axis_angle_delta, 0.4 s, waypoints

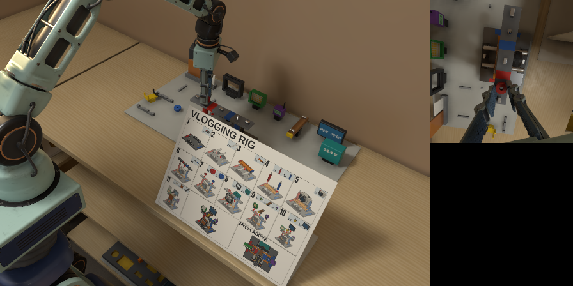R 610 -54 165, 1 0 -100, -92 -40 -1, 26. Base. Camera -198 -658 912, 60 41 -69, 61 -79 5

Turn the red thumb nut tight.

position: 0.0 0.0 0.0; rotation: 0.00 0.00 -1.00 54.6; gripper: 0.0
base: 0.0 0.0 0.0
